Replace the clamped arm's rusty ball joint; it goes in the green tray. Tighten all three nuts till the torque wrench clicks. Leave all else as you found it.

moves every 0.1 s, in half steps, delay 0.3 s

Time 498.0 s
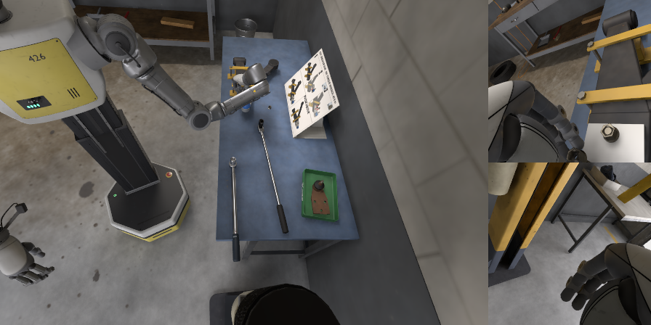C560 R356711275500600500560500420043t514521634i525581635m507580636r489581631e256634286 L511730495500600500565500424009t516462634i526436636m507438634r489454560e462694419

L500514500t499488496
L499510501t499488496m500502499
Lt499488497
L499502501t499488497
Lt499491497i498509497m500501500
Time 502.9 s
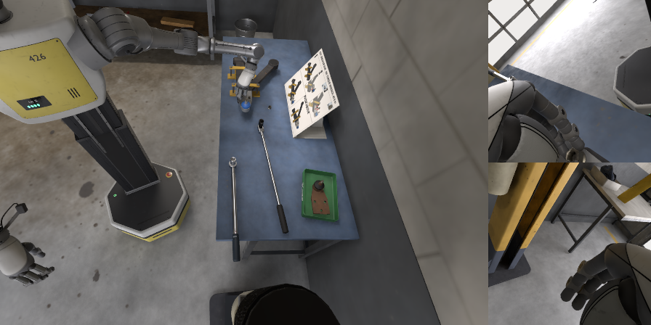C560 R357711275500600500560500420043t514521634i525581635m507580636r489581631e256634286 L511734495500600500542500591010t516463634i527437635m506437635r489454561e446662496

L497500503500404500500t500503500i500497500m500496500e410530508
L497498503500384500500t499505500i500493500m500494500r500501503
L496496502500380497500i499493500m501494500r500502506
L496496502500378497500i499496500m501497500r500503507
L497496500500378497500m501499500r500501506e388568447
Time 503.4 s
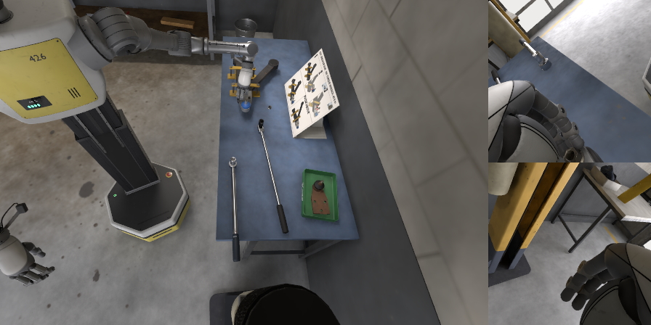C560 R357711275500600500560500420043t514521634i525581635m507580636r489581631e256634286 L511735495499600500493499600016t516466634i527434635m506434634r489454561e430668498

L499496499498380496500i500501500r500501505
L500498497500380494500e430588396
L501498499501380496500
L501498499503380497500e496594353
L501496499503380497500
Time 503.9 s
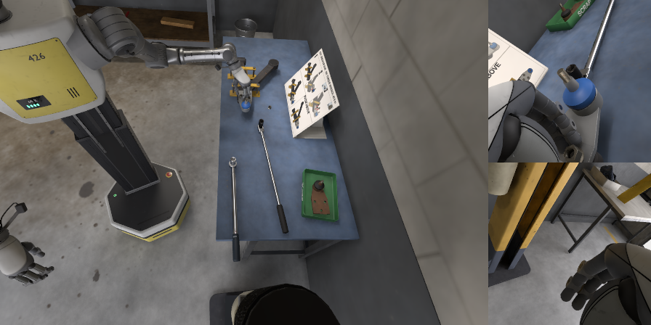C560 R356711275500600500560500420043t514521634i525581635m507580636r489581631e256634286 L510735496498600500410499544024t515470634i526429635m507429635r489457570e405685484

L499498499503378500500
L500498500503378500500m500500501
L500500500503380500500
L500500500504380501500
L500498500503380503500
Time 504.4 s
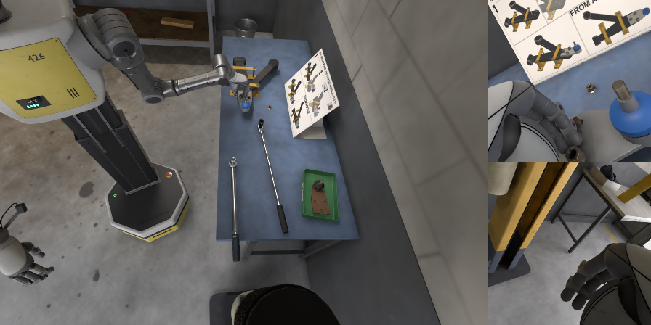C560 R356711275500600500560500420043t514521634i525581635m507580636r489581631e256634286 L511734495500600498417499444024t515470634i526430635m507429635r489457571e413704448

L501496501503378503500
L500498503503378503500
L500498503503380503500
L501498501503388503500
L500496500503426503500
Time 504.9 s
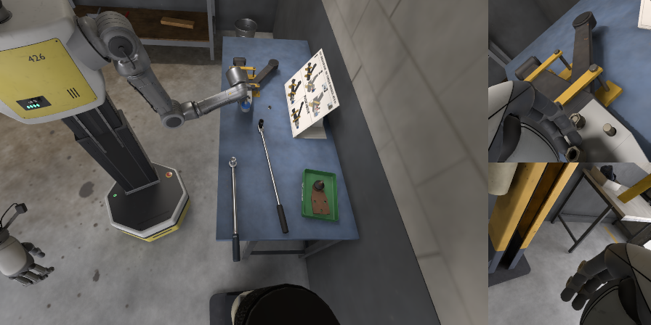C560 R356711275500600500560500420043t514521634i525581635m507580636r489581631e256634286 L511735495501600498507498400024t515470634i526430635m507429636r489457571e442703425

hold
hold
hold
L497498503500498500500
hold
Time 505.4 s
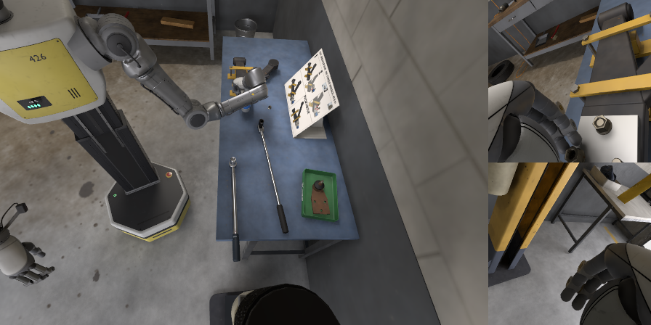C560 R357711275500600500560500420043t514521634i525581635m507580636r489581631e256634286 L511735494500600500564500424024t515470634i526430635m507429636r489457571e459696423

L499500501500500500500t500498501i500503501m500504500
L499500501500502500500t501496501i500504501m500506500
Li500505500
L496498502500502500500t501494500i500506500m500505500
L497498500500508500500t500496499i499504499m499502499
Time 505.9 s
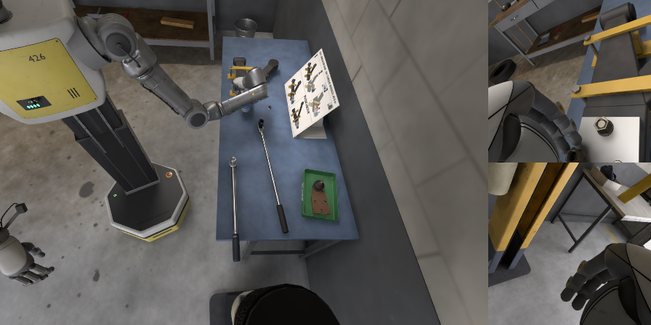C560 R357711275500600500560500420043t514521634i525581635m507580636r489581631e256634286 L511735495500600500565500424022t515469634i526431636m507431636r489457571e459696423

L499498501500516500500t501489497i499506498m499505498r500499498
L499498501500542500500t502483494i498509496m499507496r500500497e452524504
L496498502499580499500t501484495
L496498502499608499500t501485495r500500497
L494498503500616497500t501484495i499508498m500507498r500500497
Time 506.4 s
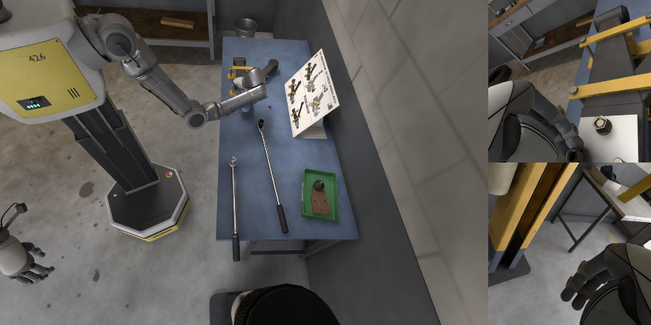C560 R357711275500600500560500420043t514521634i525581635m507580636r489581631e256634286 L511735495499600500558500418011t516464634i526436635m506437635r489456570e455698423

L494498503500618497500t501484495r500500497e371526552
L494498503500618497500t501484495r500499497
L496498504499618499500t500486495m500505497r500499497
L496498504499618499500t500489496i498507498m500504498r500499497
L497498503499620499500t499491497i498506498m500503499r500499497
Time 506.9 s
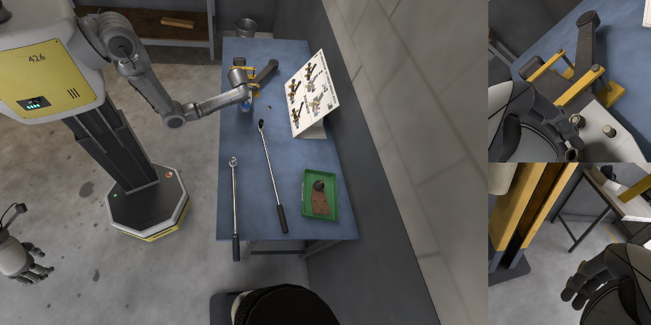C560 R356711275500600500560500420043t514521634i525581635m507580636r489581631e256634286 L511735495499600500468500405008t516462634i526437635m506438635r489457565e425706434

L497498503497620497500t499492497i498505498m501502499
L499498504497618497500t499493498r500499498
L497498506496618499500t499493498r500498499
L497498503496618499500t499491498i498507498m500504499e506404646
L497498503496618499500t499489497e540406620
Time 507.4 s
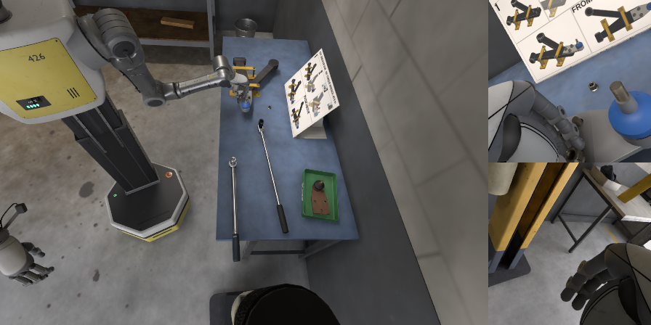C560 R356711275500600500560500420043t514521634i525581635m507580636r489581631e256634286 L511735495499600501402499480009t517462634i526436636m506437635r489455561e405696467

L499498501497618500500t499490497i498508497m500505498
L499498501496618502500t499491497i499507498m500504498e596424571
L499498501496618502500t498492497
L499498501496620502500t498493498m500503499
L499498501499618501500t498492497
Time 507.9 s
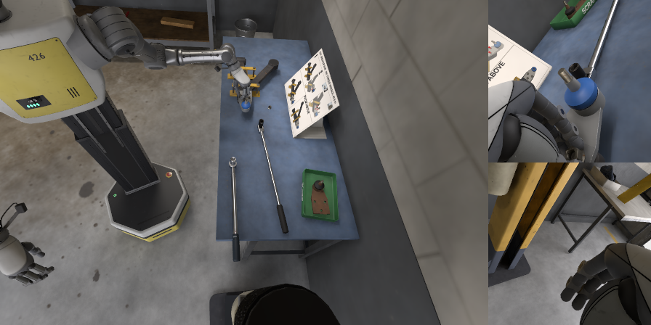C560 R356711275500600500560500420043t514521634i525581635m507580636r489581631e256634286 L511735495500600502433499575009t517462634i526436636m506437635r489453560e416674496

L497496500500618500500t498492497
L499496501501592501500t498491497i498507498m500504499
L499496501500548503500t498490497
Lt498489497
Lt498491498
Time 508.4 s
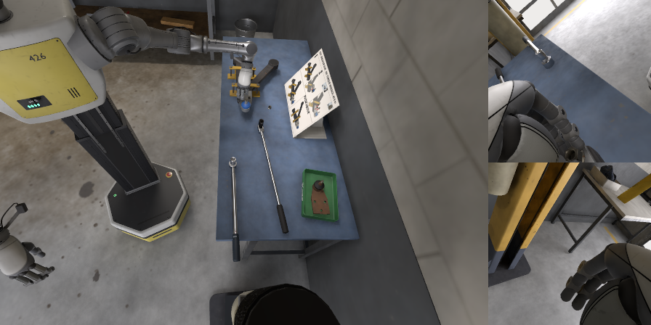C560 R357711275500600500560500420043t514521634i525581635m507580636r489581631e256634286 L511735495501600500531500595009t516463634i526437635m506438635r489453560e444661498

Lt498491497
Lt499495499i499503499m500502499
L496498502501498499500t500500499i500501500m500501500
L496498502501492499500t500501500i500499500m500499500
L496498502500482500500
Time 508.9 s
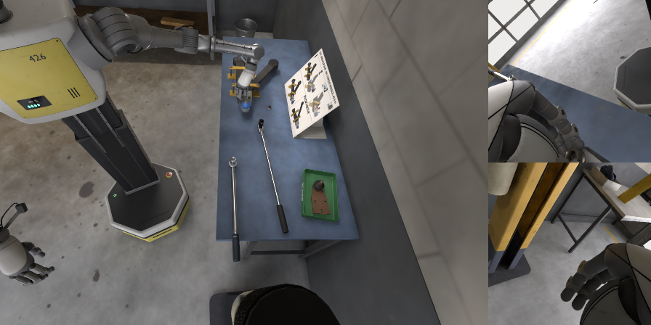C560 R357711275500600500560500420043t514521634i525581635m507580636r489581631e256634286 L511735495499600500542501591009t516463634i526437636m506438635r489453560e446661497

L496498502500456500500t500501500i500499500m500498500
L496498502500420500500i500498500m500498500
L496498502500392497500t499505500i500494500m500494500
L496498502500382497500t499505500i499492499m501492500r500502505e377552494
L496498502500380497500i499495499r500501505
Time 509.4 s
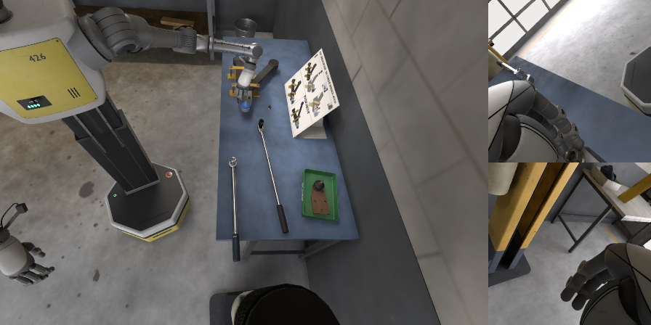C560 R357711275500600500560500420043t514521634i525581635m507580636r489581631e256634286 L511735495499600500522500598013t516465634i526435636m506436635r489453560e438663499

L499496501500378497500t500501500i500499500m501498500r500501506e381562460
L500496500500378497500r500501506
L500496497500380494500e414582413
L500496497501380496500r500502504
L500496497501380496500e475600361
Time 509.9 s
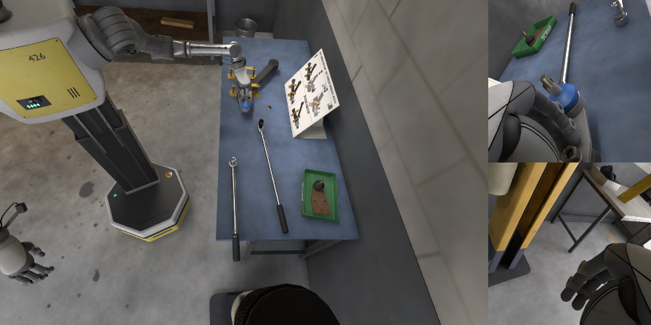C560 R356711275500600500560500420043t514521634i525581635m507580636r489581631e256634286 L511735496498600500428498570025t515469634i526429635m507428635r489454566e410677493

L501496499503380497500
L500498497503380497500
L501498499504378498500
L501498499503378500500
L500500500503380500500
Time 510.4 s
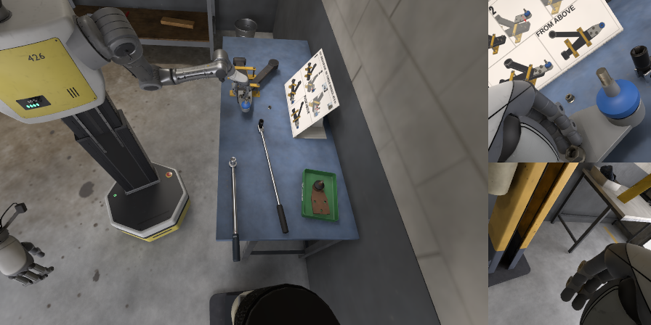C560 R356711275500600500560500420043t514521634i525581635m507580636r489581631e256634286 L510735495499600499404499473024t515469634i526429636m507429635r489457571e406699460

L501498501504380501500
L501498501504380501500
L501496501503380503500
L501498501503380503500
L501498501503380503500
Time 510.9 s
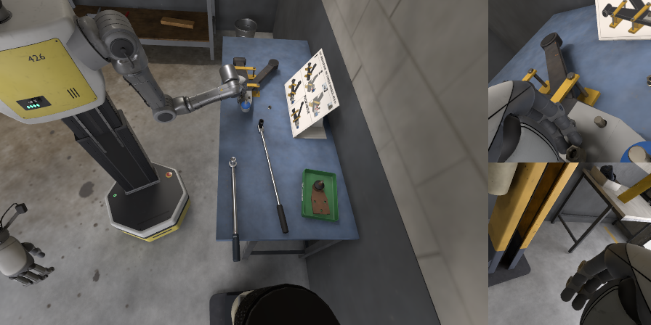C560 R356711275500600500560500420043t514521634i525581635m507580636r489581631e256634286 L511735495501600498475498403024t515469634i526429636m507429635r489457571e432705430

L501498501503404503500
L499496501503448503500
hold
hold
hold
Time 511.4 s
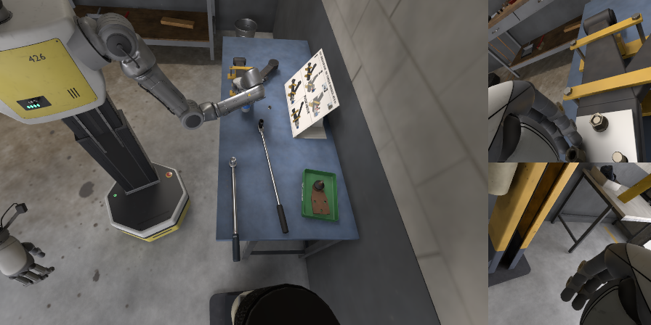C560 R357711275500600500560500420043t514521634i525581635m507580636r489581631e256634286 L511735494500600499563499422024t515469634i526429636m507429635r489457571e458696424

hold
L499500501500502500500t500499500i500503500m500502500
Lt501496500i500506500m500505500
L497498503500502500500i500506500m500505500
L497498503500504500500t501496500i500506499m500505500
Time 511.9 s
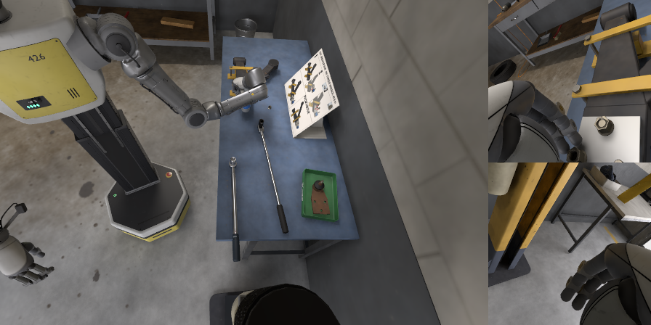C560 R356711275500600500560500420043t514521634i525581635m507580636r489581631e256634286 L511735494500600500565500424024t515469634i526429636m507429635r489457571e458696424

L499498501500512500500t501497500m500504500
L499498501499526499500t500496499i499504499m500502499e469516504
L499498501499560499500t501487496i498507498m500505497r500499498
L496500502500594500500t501485495i498508497m499506496r500500497
L494498500501614499500t501484495m499507497
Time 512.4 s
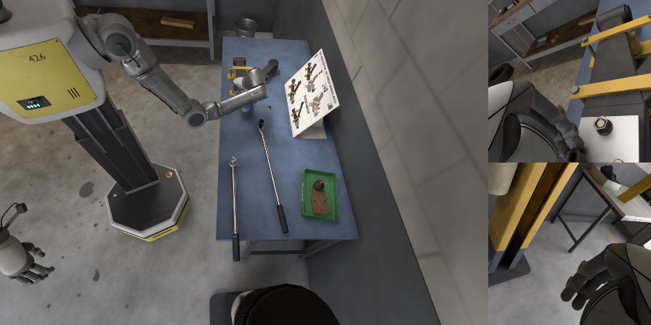C560 R357711275500600500560500420043t514521634i525581635m507580636r489581631e256634286 L511735495499600500560500420013t516465634i526436635m507436636r489457571e455698424

L493498502500618497500t501483494i499508497m500508497r500500497e370532545
L494498503499618499500t501482494i498509497r500500497
L493498504499618499500t501480492i498511496m500510495r500500497
L495498506499618499500t501481493i498510497m499510496r500499497
L496498504499618499500t501482494i498509497m499509496r500499497e396470628
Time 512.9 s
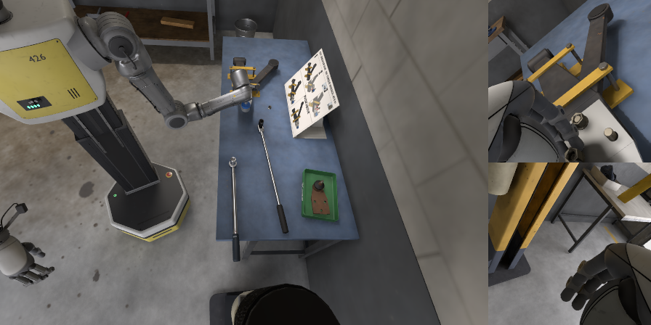C560 R356711275500600500560500420043t514521634i525581635m507580636r489581631e256634286 L511735495499600500478500403009t516462633i526438635m507436635r489456567e427706433

L496498504497620497500t501483494r500499497
L495498506497620497500t500484494i498508497m500508496r500499497
L496498507496618499500t500486495m500507497e461414655
L497498506496618499500t500487495i499508497r500499498e494404646
L497498506496618499500t499488496r500499499
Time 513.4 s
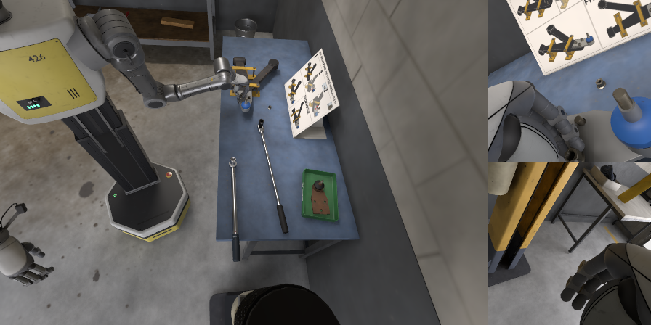C560 R356711275500600500560500420043t514521634i525581635m507580636r489581631e256634286 L511735495499600501404499471009t517462633i526438635m506436635r489455562e404697466

L497498506496618499500t499487495e558404610
L499498504497618500500t500486495m500508496r500499500
L500498503497618500500t499485495m500509496e608432555
L500498503499618501500t500484494i498508497
L500496503497618503500t500483494m500510496
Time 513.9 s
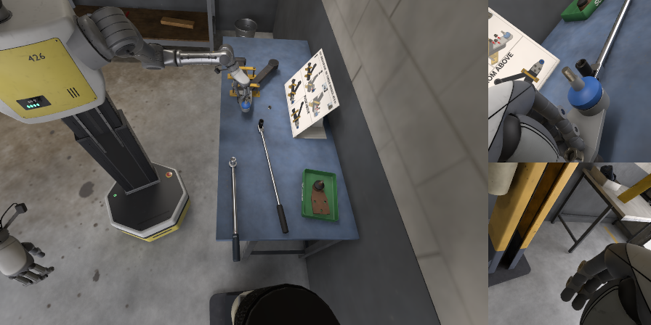C560 R356711275500600500560500420043t514521634i525581635m507580636r489581631e256634286 L511735495500600501426499568009t517462633i526438635m506436635r489454560e413674495

L501496501497618503500t500483494
L501496501499610501500t500483494i498508497
L499496501501572501500t500483493m499509496
L499496501501530501500t499483494
Lt499484494
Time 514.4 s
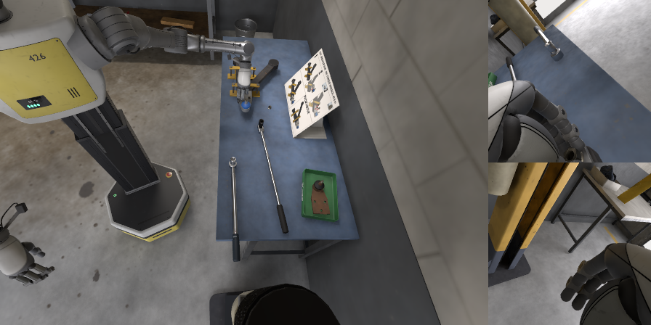C560 R357711275500600500560500420043t514521634i525581635m507580636r489581631e256634286 L511735495501600500520500598009t517462633i526439635m507436634r489453560e442661499

Lt499484494
Lt499483494
Lt499484494
L500496500t499484494
Lt499484494
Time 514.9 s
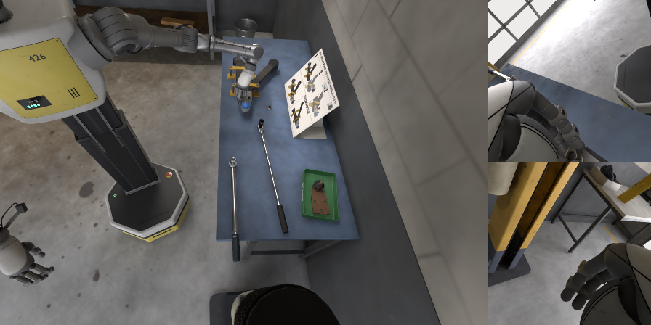C560 R357711275500600500560500420043t514521634i525581635m507580636r489581631e256634286 L511735495500600500541500591009t517462633i526438635m506436634r489453560e446660498

Lt499484494
Lt499484494
Lt499484494
Lt499484494
L499496499500500500500t499492497i499504498m500505498
L499496499500498500500t500500501i500501500m500501500
L500496500500492500500t500501500i500499500m500499500
L499496501500484500500
L497496500500460500500t500500499i500499499m500499499
L496498502500422500500t500500499i500499500m500499500
L496498502500394500500t500503500i500496500m500496500
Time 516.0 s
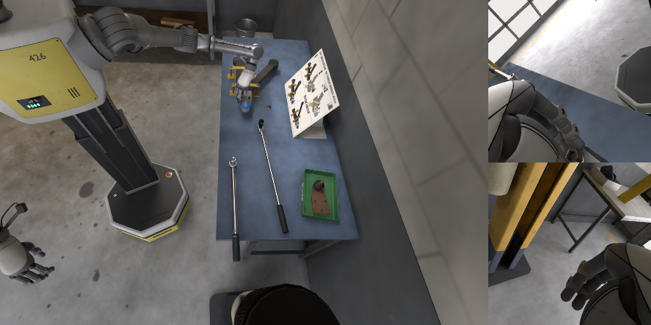C560 R357711275500600500560500420043t514521634i525581635m507580636r489581631e256634286 L511735495500600500538500593012t516464634i526437635m507434635r489453560e445660498

L494498503500382497500m500497500e375550495
L494498503500380497500
L494498500500380497500i499497500m500499500r500502504
L496498499500382497500t500501500r500503507e392568445
L497500497500382497500t500502501m500499501r500503507
